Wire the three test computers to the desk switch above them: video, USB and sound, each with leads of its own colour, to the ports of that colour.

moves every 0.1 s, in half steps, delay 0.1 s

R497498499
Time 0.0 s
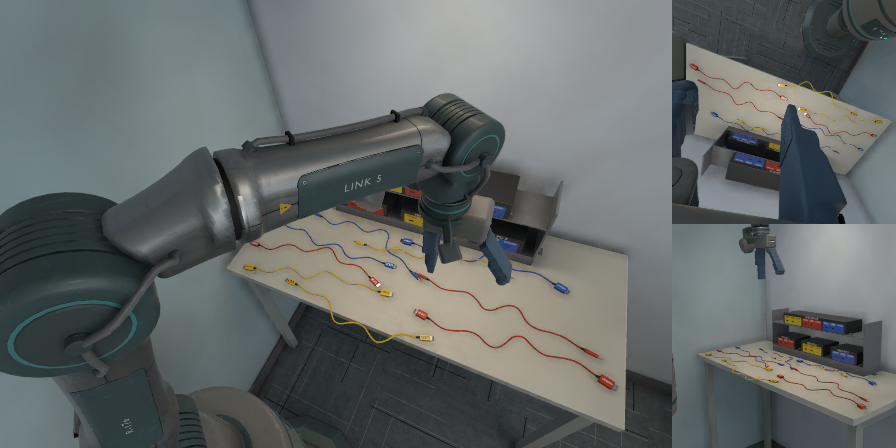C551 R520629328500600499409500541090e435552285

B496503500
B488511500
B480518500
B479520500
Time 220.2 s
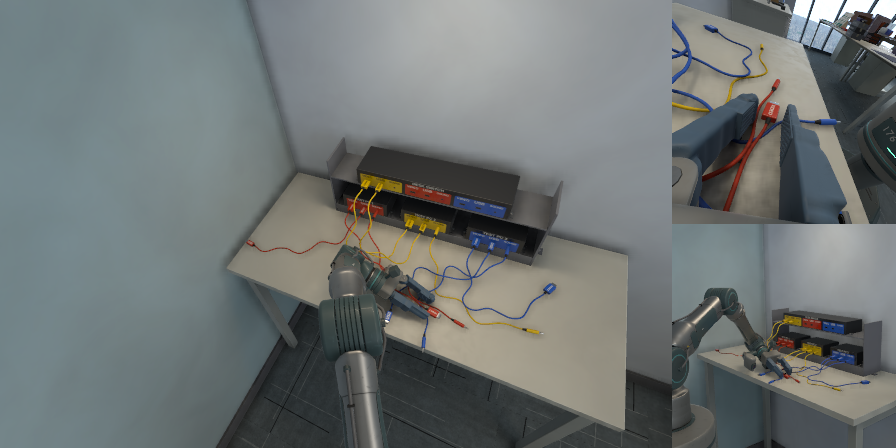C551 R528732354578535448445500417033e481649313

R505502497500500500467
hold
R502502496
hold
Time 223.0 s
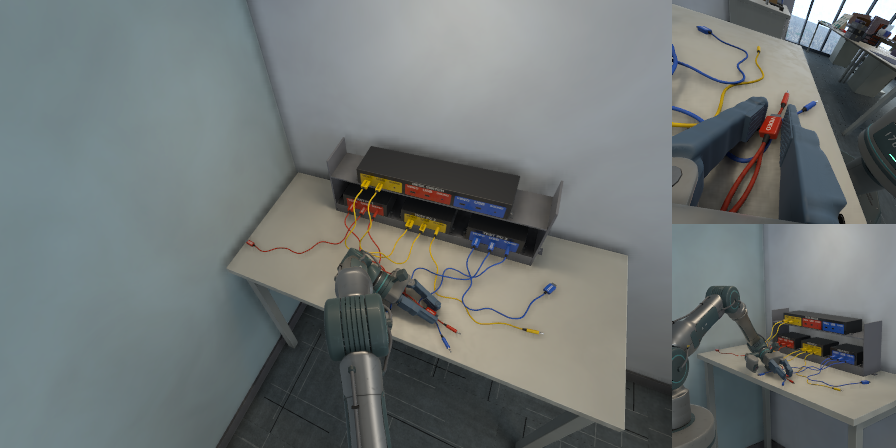C551 R532732350578534447444500417022e483648312

hold
hold
hold
hold
R501498497500500500500
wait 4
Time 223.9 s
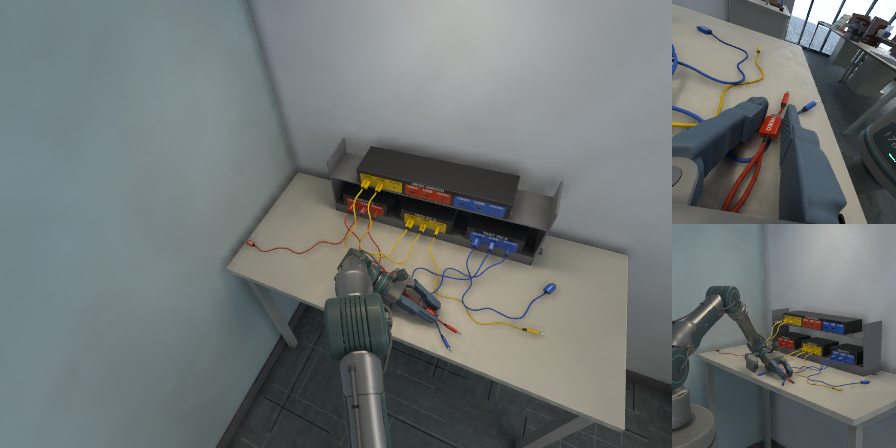C551 R532732350578534447444500417021e483647312

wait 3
R501496497500500500510
R501496497500500500505
hold
R501498497
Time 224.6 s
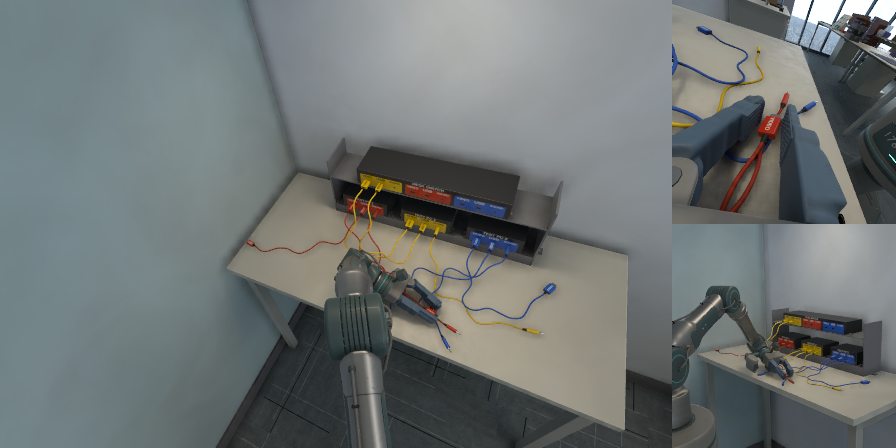C551 R532732350578534447444500417028e483647312

hold
hold
R499496498
R494490502503498501500
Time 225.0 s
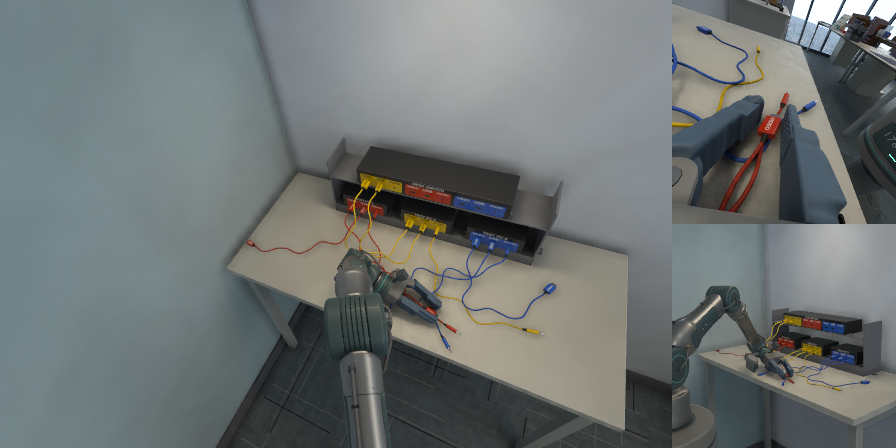C551 R532732350578534447444500417027e483647312

R485482507506496501507
R468470516506496501500
R452464525503496501519
R447466525500500500500
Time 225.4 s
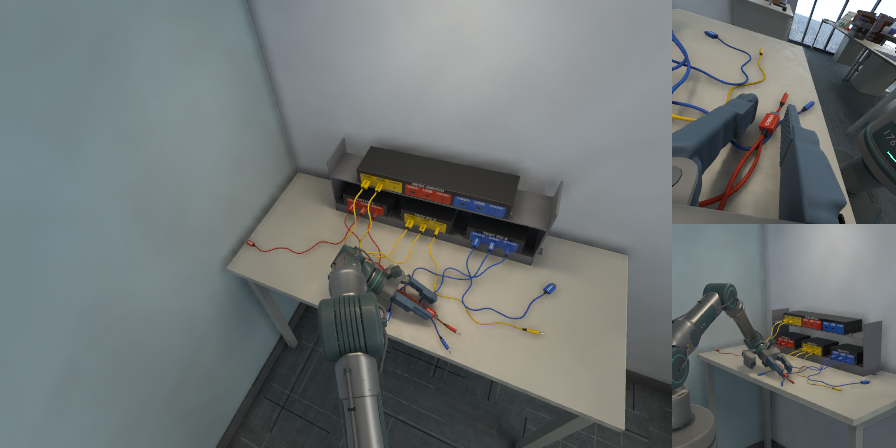C551 R527728353579536450446502416038e481645311

R454474517498502501506
R468484510497504502500
R481490503
R493494500
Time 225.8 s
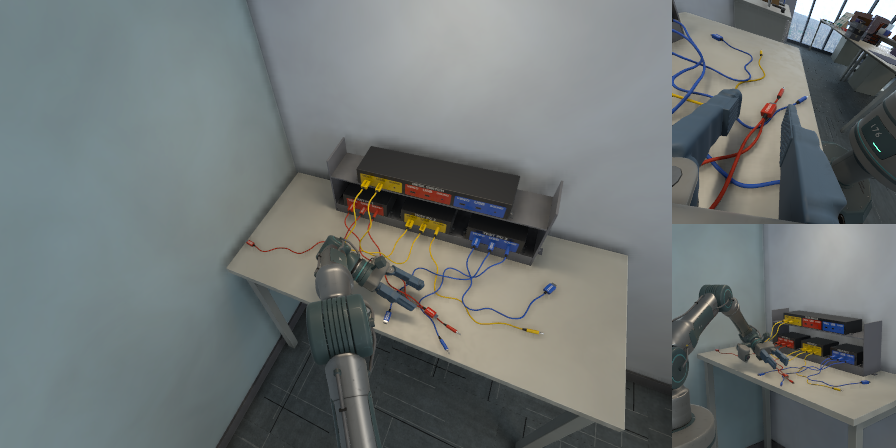C551 R519724357578536449445500417052e476646311

hold
hold
R501498497
hold
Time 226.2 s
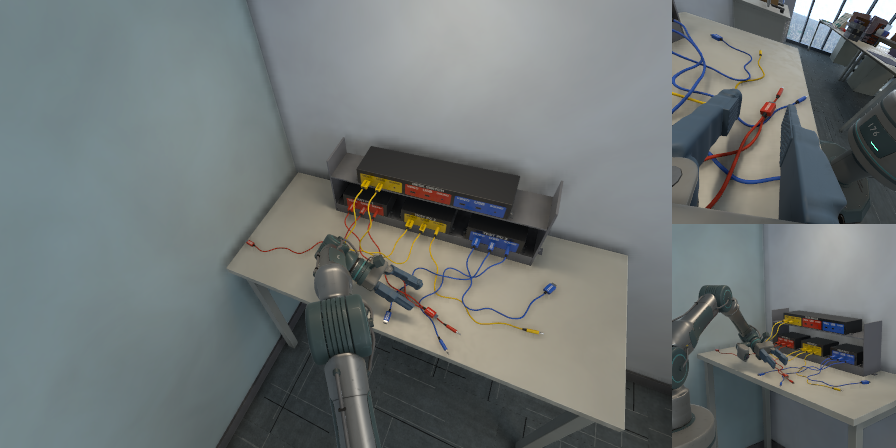C551 R518723357578536448445500417052e476647311

hold
hold
hold
R515502493499498498494
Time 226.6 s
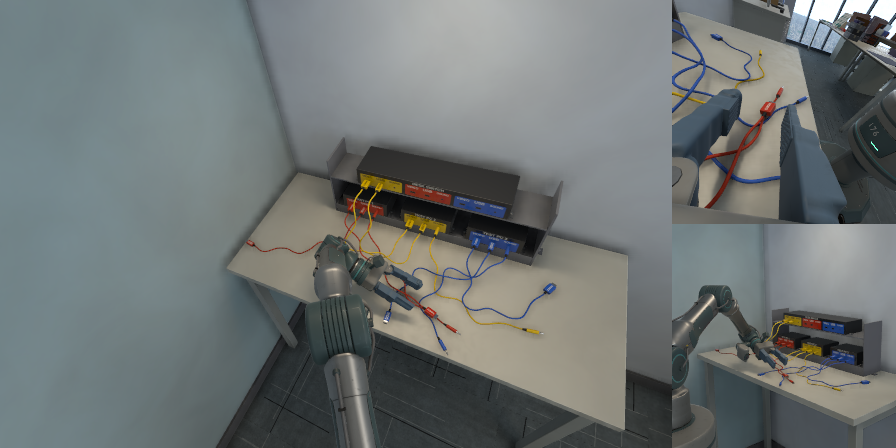C551 R518723357578535448445500417052e476647311

R527510487499496498484
R539516483502494499500
R541520482502492499500
R532524487
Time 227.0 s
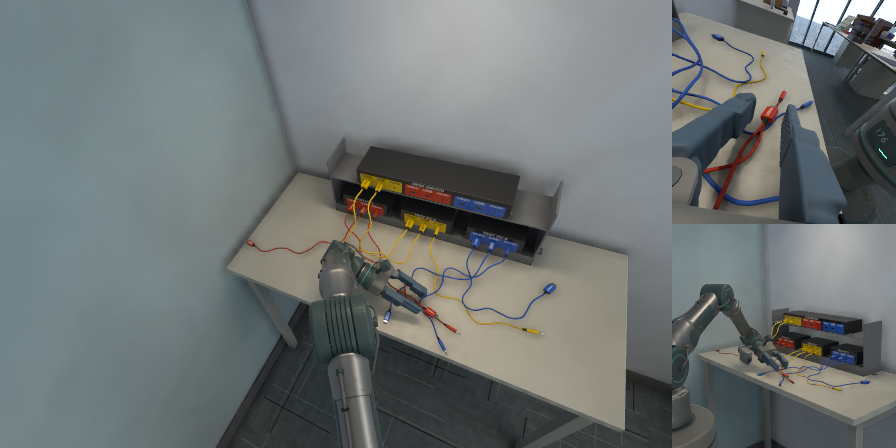C551 R524726355580535451448501415036e477646311

R519524493
R515516493
R519506489
R519502489
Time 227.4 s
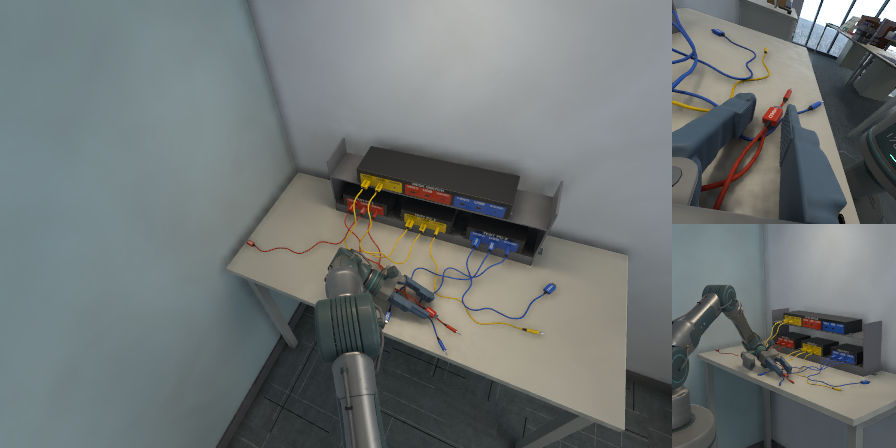C551 R528731353581534452449500414036e480646312

R514502492
R507502496
R503500498
R503500498500498500464
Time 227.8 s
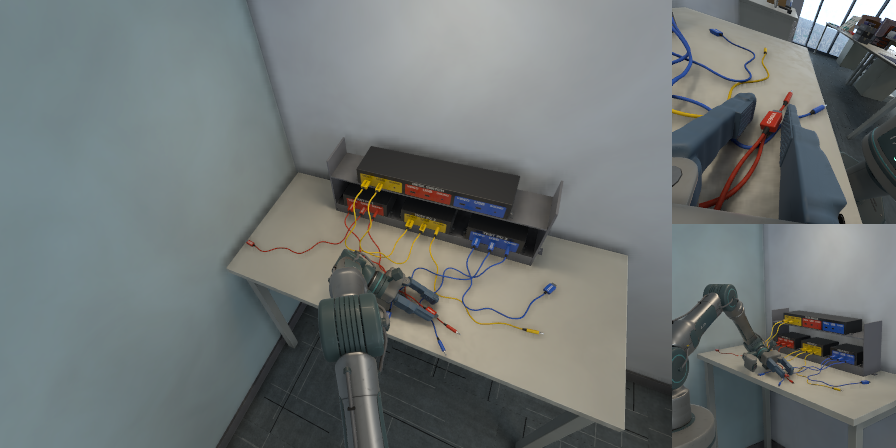C551 R530731352581534452449501414036e481646311

hold
hold
R501500497
hold
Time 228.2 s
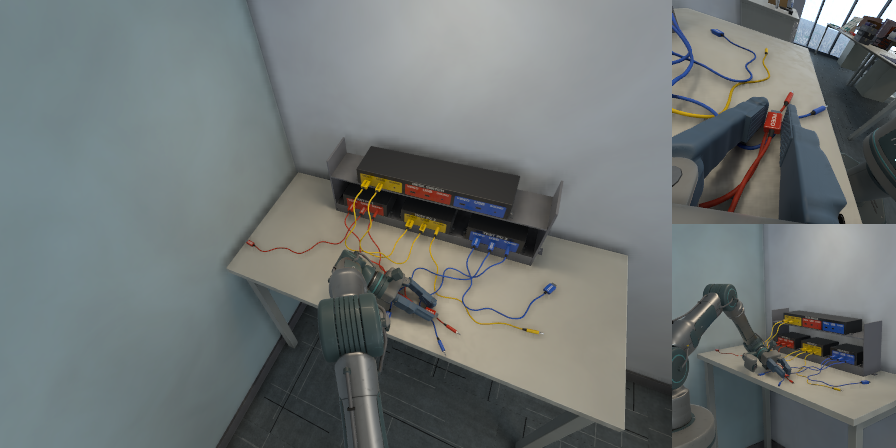C551 R530731352581534453450501414020e481646311

hold
hold
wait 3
R490496503
R478490510
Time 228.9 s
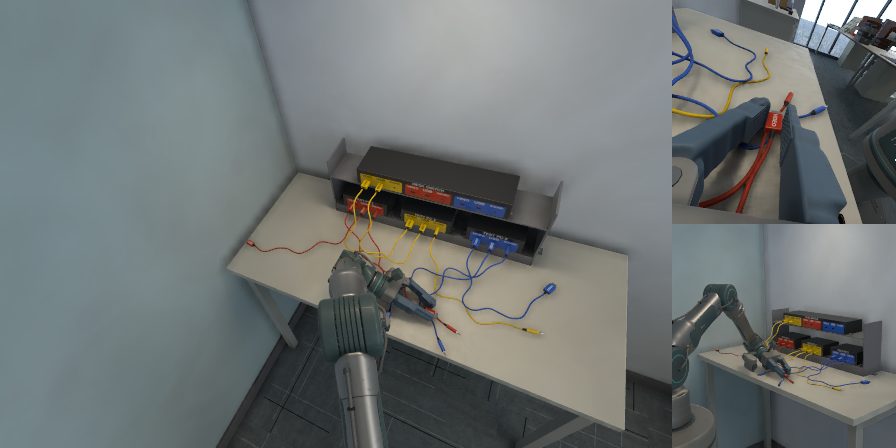C551 R530731352581534453450501414019e481646311

R470476516
R465458520500496500500
R454446529500484500500
R444446539502470499500
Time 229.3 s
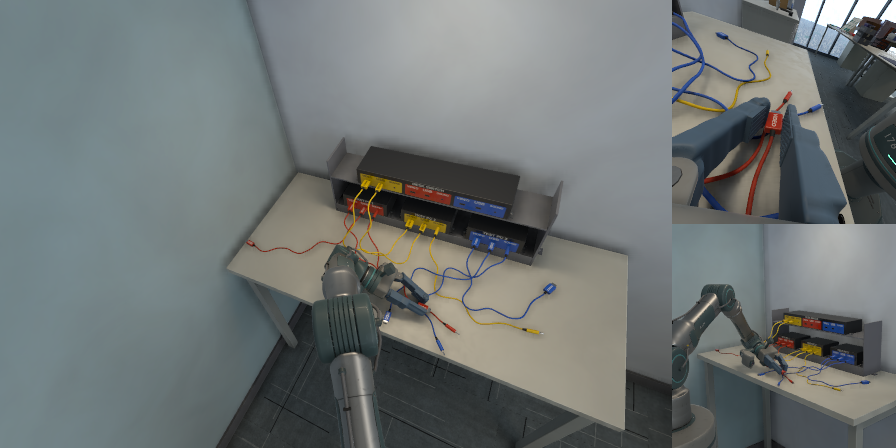C551 R525727356582534454451500413019e478645311

R432458547502462499500
R428472550502460499500
R430478551500460500500
R436476549500460500500
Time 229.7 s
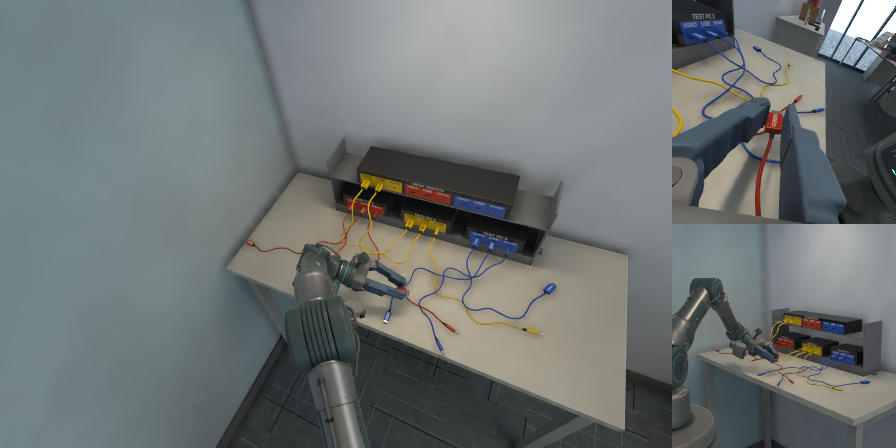C551 R511719366591534475473501404019e468639306

R444466543502460500500
R455458537502460500500
R476442528502460500500
R496430522502460500500
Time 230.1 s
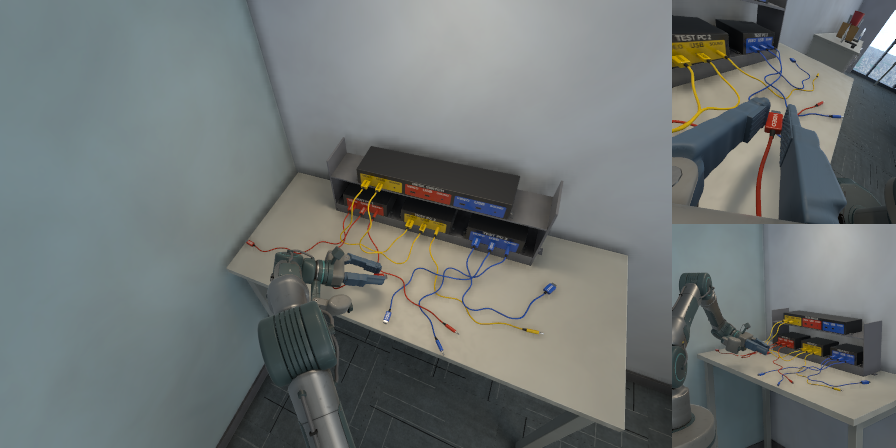C551 R499713375594533502501501400019e460633301

R517426523500460502500
R529430531500460500500
R540436544502460500500
R544444553502460501500
